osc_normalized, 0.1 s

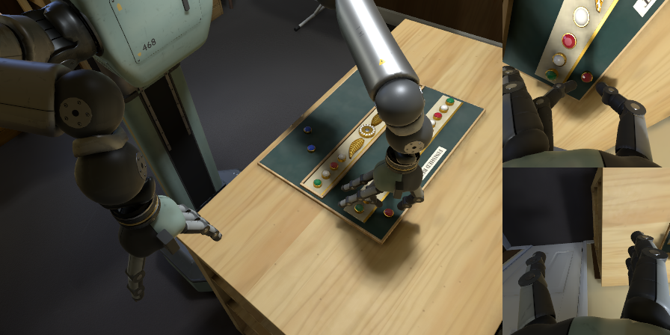R 510 -328 263, 0 0 -100, 0 100 0, 126, tips 0 -75 145, 23 74 147, 0 74 147, -23 74 147. L 670 96 59, 0 0 -100, 86 51 0, 29, tips 0 24 145, 23 -99 132, 0 -23 147, -23 -102 129. Base. Camera 849 -377 822, -51 36 -78, 71 69 -15

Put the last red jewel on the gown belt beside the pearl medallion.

[0.000, 0.000, 0.000, 0.000, 0.000, 0.000, -1.00, 0.000, 0.000, 0.000, 0.000, 0.000, 0.000, 0.000, 0.000, 0.000, 0.000, 0.000, 0.000, -0.001, 0.003, -0.018, 0.000, 0.000, 0.000, 0.54, 0.000, 0.000, 0.000, 0.000, 0.000, 0.000, 0.000, 0.000, 0.000, 0.000, 0.000, 0.000, 0.000, 0.000, 0.000]
